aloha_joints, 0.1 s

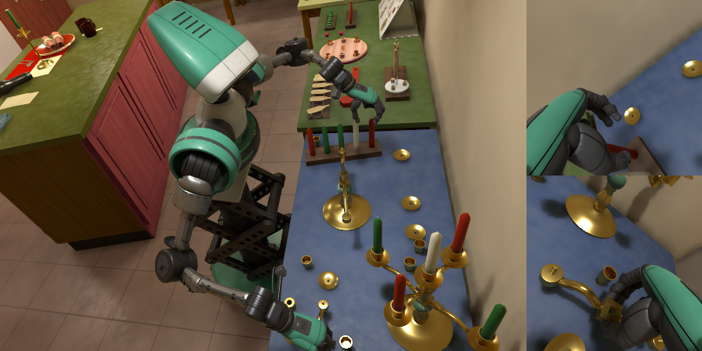R joints -21 36 47 113 57 -72 -13, 359 -534 59, 0 0 -100, 99 -11 0, 26, tips 15 26 124, 24 67 125, 6 67 125, -10 40 59, -21 40 53. L joints 76 59 -61 129 53 -88 62, 479 166 206, 0 1 -100, -100 0 0, 43, tips 15 -18 125, 24 -76 126, 6 -76 125, -10 -41 66, -22 -39 59. Torso joints 219. Base. Camera 503 -861 1022, -29 65 -70, 96 20 -22
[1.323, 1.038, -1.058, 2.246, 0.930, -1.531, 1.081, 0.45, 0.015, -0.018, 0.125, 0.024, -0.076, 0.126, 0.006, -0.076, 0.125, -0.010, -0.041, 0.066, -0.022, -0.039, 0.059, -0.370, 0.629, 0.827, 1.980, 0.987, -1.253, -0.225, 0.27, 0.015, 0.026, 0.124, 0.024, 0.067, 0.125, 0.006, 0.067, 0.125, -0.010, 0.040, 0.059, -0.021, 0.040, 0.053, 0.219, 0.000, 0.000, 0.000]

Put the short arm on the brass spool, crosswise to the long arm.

[1.322, 1.040, -1.058, 2.247, 0.930, -1.530, 1.081, 0.45, 0.015, -0.018, 0.125, 0.024, -0.076, 0.126, 0.006, -0.075, 0.125, -0.010, -0.041, 0.065, -0.021, -0.039, 0.059, -0.369, 0.651, 0.838, 2.144, 0.964, -1.364, -0.071, 0.11, 0.017, 0.047, 0.118, 0.023, 0.058, 0.122, 0.005, 0.058, 0.121, -0.010, 0.041, 0.057, -0.021, 0.040, 0.053, 0.219, 0.000, 0.000, 0.000]
